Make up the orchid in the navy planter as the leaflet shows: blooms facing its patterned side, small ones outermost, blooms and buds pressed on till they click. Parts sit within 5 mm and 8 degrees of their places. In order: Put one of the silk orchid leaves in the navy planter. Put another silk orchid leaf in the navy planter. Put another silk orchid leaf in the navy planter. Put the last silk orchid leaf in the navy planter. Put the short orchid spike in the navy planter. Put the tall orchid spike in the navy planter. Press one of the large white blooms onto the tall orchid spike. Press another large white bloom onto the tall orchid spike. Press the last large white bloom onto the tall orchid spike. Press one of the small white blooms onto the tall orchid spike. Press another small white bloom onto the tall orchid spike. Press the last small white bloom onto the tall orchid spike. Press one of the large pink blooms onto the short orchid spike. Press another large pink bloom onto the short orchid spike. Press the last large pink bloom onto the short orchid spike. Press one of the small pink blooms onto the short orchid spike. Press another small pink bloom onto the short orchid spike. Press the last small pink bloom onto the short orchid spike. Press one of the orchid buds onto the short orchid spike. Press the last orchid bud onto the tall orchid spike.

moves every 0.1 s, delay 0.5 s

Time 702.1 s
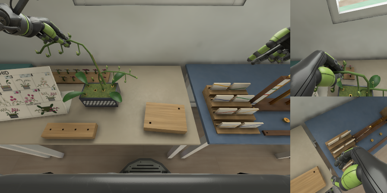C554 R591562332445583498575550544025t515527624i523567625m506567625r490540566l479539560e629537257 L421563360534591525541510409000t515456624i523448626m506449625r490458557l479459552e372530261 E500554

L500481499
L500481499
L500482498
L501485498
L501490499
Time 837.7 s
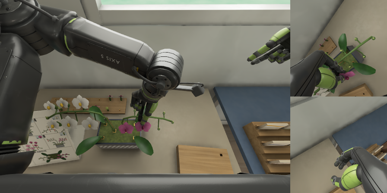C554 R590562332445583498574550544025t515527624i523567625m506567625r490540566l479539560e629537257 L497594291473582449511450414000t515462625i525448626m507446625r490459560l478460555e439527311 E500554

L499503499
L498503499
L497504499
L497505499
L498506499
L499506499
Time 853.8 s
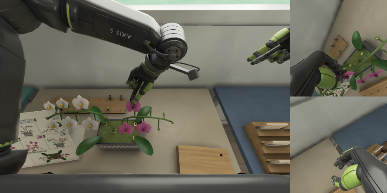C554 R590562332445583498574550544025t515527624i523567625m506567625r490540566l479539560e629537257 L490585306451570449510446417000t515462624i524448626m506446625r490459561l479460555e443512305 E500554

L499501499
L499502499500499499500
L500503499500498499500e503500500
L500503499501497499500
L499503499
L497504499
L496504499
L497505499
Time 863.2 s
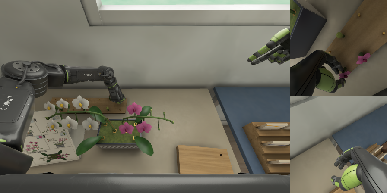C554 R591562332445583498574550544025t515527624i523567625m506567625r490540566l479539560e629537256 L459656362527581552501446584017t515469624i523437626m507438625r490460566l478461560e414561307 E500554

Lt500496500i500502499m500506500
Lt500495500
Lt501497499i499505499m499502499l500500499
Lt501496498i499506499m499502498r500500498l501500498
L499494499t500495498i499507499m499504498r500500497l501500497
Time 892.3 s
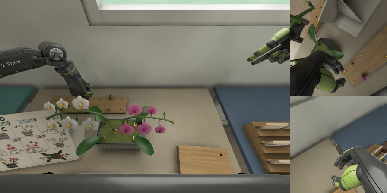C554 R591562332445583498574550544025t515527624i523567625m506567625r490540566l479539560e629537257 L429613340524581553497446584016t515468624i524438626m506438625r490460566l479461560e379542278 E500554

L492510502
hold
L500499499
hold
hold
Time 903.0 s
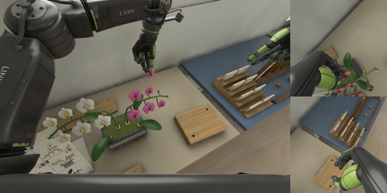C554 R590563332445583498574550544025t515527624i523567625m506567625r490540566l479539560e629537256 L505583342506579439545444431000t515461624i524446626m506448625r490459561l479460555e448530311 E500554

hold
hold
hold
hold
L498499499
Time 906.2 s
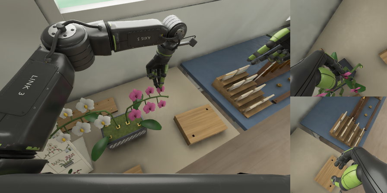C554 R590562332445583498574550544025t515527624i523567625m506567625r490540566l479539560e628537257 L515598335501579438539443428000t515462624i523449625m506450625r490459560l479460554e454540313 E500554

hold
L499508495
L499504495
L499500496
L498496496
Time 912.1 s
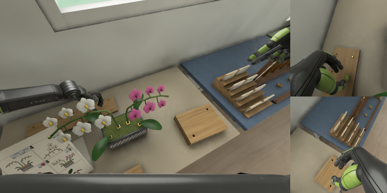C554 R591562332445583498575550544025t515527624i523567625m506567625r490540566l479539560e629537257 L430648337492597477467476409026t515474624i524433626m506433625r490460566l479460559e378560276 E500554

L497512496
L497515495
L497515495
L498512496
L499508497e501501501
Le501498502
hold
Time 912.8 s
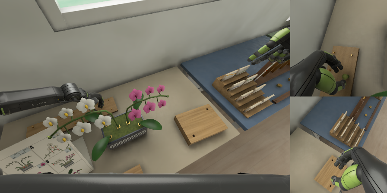C554 R591562332445583498575550544025t515527624i523567625m506567625r490540566l479539560e629537257 L429652336492597477467476409026t515474624i524433626m506433625r490460566l479460559e378561276 E500554

hold
Lt500495500i500506500m500505500
hold
Li500506500m500505500
Lt500496500i500506500m500505500
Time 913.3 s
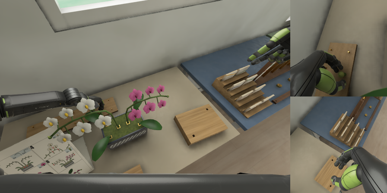C554 R591562332445583498575550544025t515527624i523567625m506567625r490540566l479539560e629537257 L428657335492597477467476409026t515474624i524433626m506433625r490460566l479460559e378563277 E500554

Lt500496500i500506500m500505500
Lt500496500i500506500m500505500
Lt500500499i499502499m500501500
Lt500496499i499503499m500502499r500500499
Lt501491497i499505498m500504498r500500497l500500497
Lm500504498
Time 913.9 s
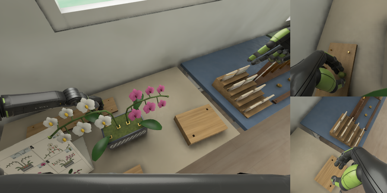C554 R591562332445583498575550544025t515527624i523567625m506567625r490540566l479539560e629537257 L428657335492597477467476409015t515469624i524439626m506439625r490460566l479460559e379563277 E500554

Li499506498m500504498r500500497
Lr500500497l501499498
L500497499l501499498
L500492499r500500497l501499498
L500487499r500500497l500500498
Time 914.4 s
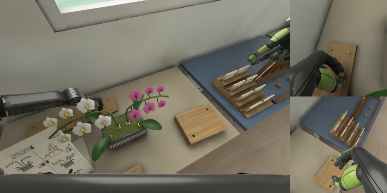C554 R591562332445583498574550544025t515527624i523567625m506567625r490540566l479539560e629537257 L428657335492597477467476409011t515467624i524442626m506441626r490460565l479460559e378563277 E500554

L500485499
L499488500m500504498r500499497l500500498
L499494500
hold
Lr500499499l500499499
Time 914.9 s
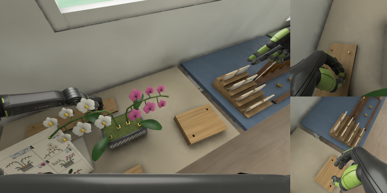C554 R591562332445583498575550544025t515527624i523567625m506567625r490540566l479539560e629537257 L428656335492597477467476409010t515466624i524442626m506441625r490460561l479459555e378563277 E500554

hold
L504496499
L511490499r499499499
L521480499
L531470500
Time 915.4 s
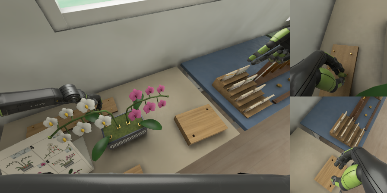C554 R591562332445583498575550544025t515527624i523567625m506567625r490540566l479539560e629537257 L428652335492597477467476409010t515466624i524442626m507441625r490459557l479459552e377561275 E500554

L539464501
L542462502
L542463503
L542463504
L543463505e523485527
L543464506e527483528
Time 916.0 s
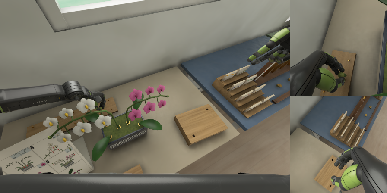C554 R591562332445583498575550544025t515527624i523567625m506567625r490540566l479539560e629537257 L435646335492597477467476409010t515466624i524442626m507441625r490458556l478458551e379559278 E500554

L543465507501500500500
L543465507501500499500
L544465507
L544466508
L544468508
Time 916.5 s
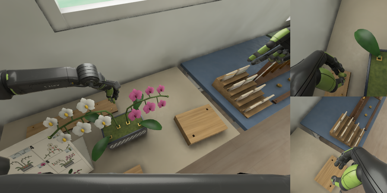C554 R591562332445583498575550544025t515527624i523567625m506567625r490540566l479539560e629537257 L460624337492597477467476409010t515466624i524442626m507441625r490458556l478458551e388554291 E500554

L545469508501500500500
L547471507
L548473506
L550478501501500499500
L551486494
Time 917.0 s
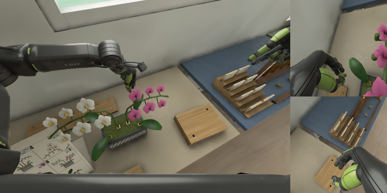C554 R591562332445583498575550544025t515527624i523567625m506567625r490540566l479539560e629537257 L484606341492597478466477409009t515466624i524442626m507441625r490458556l478458551e406545304 E500554

L547498483
L537512471
L524520470
L512520478
L503514488
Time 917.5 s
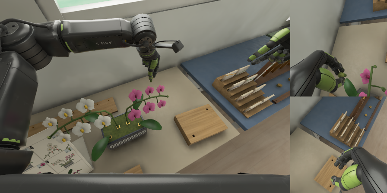C554 R591562332445583498575550544025t515527624i523567625m506567625r490540566l479539560e629537257 L509592344492597479466477409009t515466624i524442626m507441625r490458556l478458551e429538312 E500554

L500506494
L499500498
hold
hold
hold
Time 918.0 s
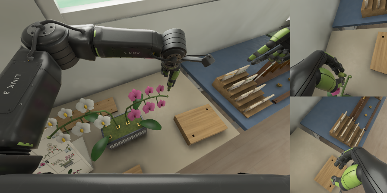C554 R590562332445583498574550544025t515527624i523567625m506567625r490540566l479539560e628537257 L527597333493598479466478408009t515466624i524442626m507441625r490458556l478458551e444540314 E500554

hold
L498499499
L498499499
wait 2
L498502499499500500500
L498505499
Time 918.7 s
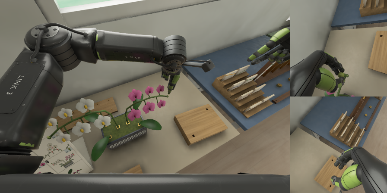C554 R590562332445583498574550544025t515527624i523567625m506567625r490540566l479539560e629537257 L527599332493598479466478408009t515466624i524442626m507441625r490458556l478458551e445541314 E500554

L497506499
L498504499500500499500
L498504500
L498504500
L498504499
L499502498
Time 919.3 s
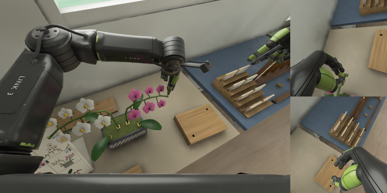C554 R590562332445583498574550544025t515527624i523567625m506567625r490540566l479539560e629537257 L527601332493597478466477409009t515466624i524442626m507441625r490458556l478458551e444541314 E500554

hold
hold
L499499499
hold
Lt502490497i498507497m499505498r500499500
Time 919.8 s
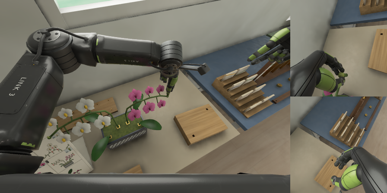C554 R590562332445583498574550544025t515527624i523567625m506567625r490540566l479539560e629537257 L526603332494597478466477409009t515466624i524442626m507441625r490458556l478458551e444543314 E500554

L499500499t503483494i498511496m499508496r500499501
L499501499t504477492i497513495m499511495r500499500
L499502499
L499503499t503479492i497513495
L499504499
L499505499t502480492i497514494
L499507499
L499509499
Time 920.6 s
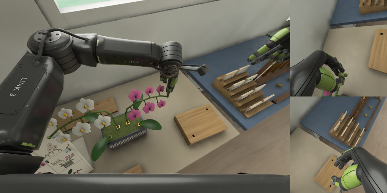C554 R590562332445583498574550544025t515527624i523567625m506567625r490540566l479539560e629537257 L527604332494597478466477409007t516465623i525443625m506442625r490457557l478458551e444543314 E500554

L499509498
L498510498
hold
Lt501478492i497512496m500508497r500500499
L496505498
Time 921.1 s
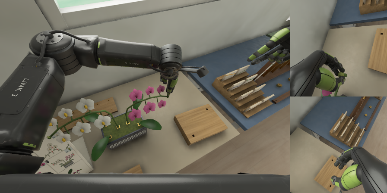C554 R590562332445583498574550544025t515527624i523567625m506567625r490540566l479539560e629537257 L527606333494598479466478409007t516465624i525443625m506443624r490457556l478458551e444545314 E500554

L496501498
L495498498t501477491m499509496
L495495497
L494493497500500499500
L495493498500500498500
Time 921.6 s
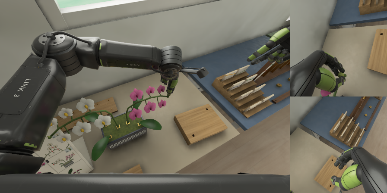C554 R590562332445583498574550544025t515527624i523567625m506567625r490540566l479539560e629537257 L528607333494598479466478408007t516466624i525444625m506444624r490457556l478458551e445545314 E500554

L496495499
L498497499
hold
hold
hold
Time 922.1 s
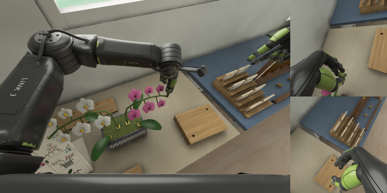C554 R590562332445583498574550544025t515527624i523567625m506567625r490540566l479539560e628537257 L526605332494598479466478409006t516465624i525444626m505443624r490457556l478458551e443544314 E500554

L499501499
L499503499t502484494i497510496m500508496
Lt500494499i499503499m500503499
Lt500501500i500499500m500499500
Lt500503500i500497500m500497500
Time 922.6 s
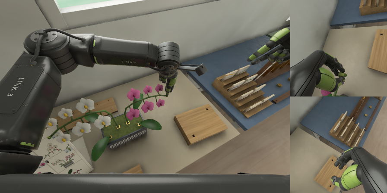C554 R590562332445583498574550544025t515527624i523567625m506567625r490540566l479539560e629537257 L526604332495598479466478409006t516465624i525444626m505443625r490457556l478458551e442543314 E500554

Lt500505500i500495500m500495500
Lt499509500i500489499m500490500r500502504l500501501
Lt499506500i500489499m501490500r500501504l501502505
Li499491498m502492500r500502507l500501504
Li499499500m501498500l500501503
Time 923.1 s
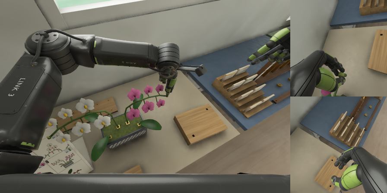C554 R590562332445583498574550544025t515527624i523567625m506567625r490540566l479539560e628537257 L526605332496598479466479409009t516466624i525442626m505443625r490457556l478458551e442544314 E500554

Li499503500m500502500r500500503l500500502
Lr500500502
Lr500500502l501500502
L499498499r500500502
L499492500r500500502l500500502
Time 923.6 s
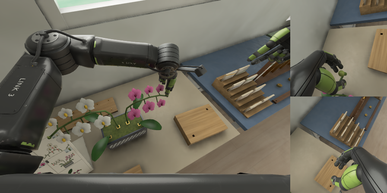C554 R590562332445583498574550544025t515527624i523567625m506567625r490540566l479539560e629537257 L526605332495598478466478409028t515474624i525430625m506431625r490459560l479460555e442544314 E500554

L500485502
L500477503
L500470503
L499461501l501501501
L498457499
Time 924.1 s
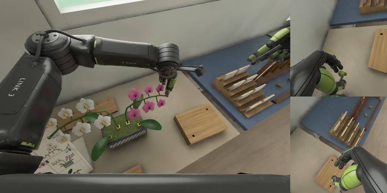C554 R590562332445583498574550544025t515527624i523567625m506567625r490540566l479539560e629537257 L526605332495598478466478409026t515474624i524433625m506433625r490459565l479460558e442544314 E500554

L498464498
L499476498
L499488499
L499495499
L499499499
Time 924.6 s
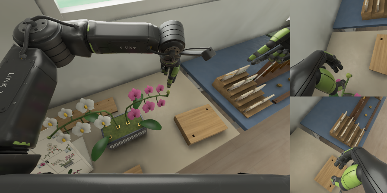C554 R590562332445583498574550544025t515527624i523567625m506567625r490540566l479539560e629537257 L526589334495598479466478409026t515474624i524433625m506433625r490459566l479461559e442537313 E500554

hold
hold
hold
hold
L499500498
hold
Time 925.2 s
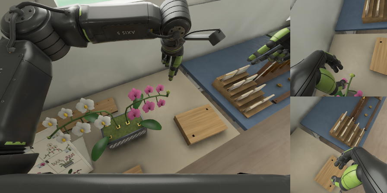C554 R590562332445583498574550544025t515527624i523567625m506567625r490540566l479539560e629537257 L526581333495598478466478409026t515474624i524433625m506433625r490460566l479461560e442531312 E500554

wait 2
B500502504
B501507515
B503514530
B504521545
B504528557
B504532566
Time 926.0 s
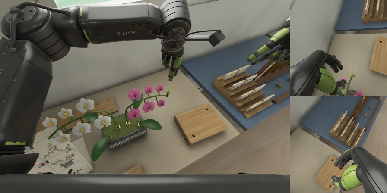C554 R590562332445583498574550544025t515527624i523567625m506567625r490540566l479539560e629537257 L526581333495598478466478409026t515474624i524433625m506433625r490460566l479461560e442532312 E500554

B505534570
L500498497 B505534571
B504533568
B504529561
B503524551
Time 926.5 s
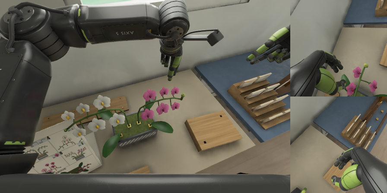C554 R589562332445583498574550544025t515527624i523567625m506567625r490540566l479539560e627537257 L525581334495598478466478409026t515474624i524433625m506433625r490460566l479461560e440532312 E500554

B503517537
B502510522
hold
hold
hold
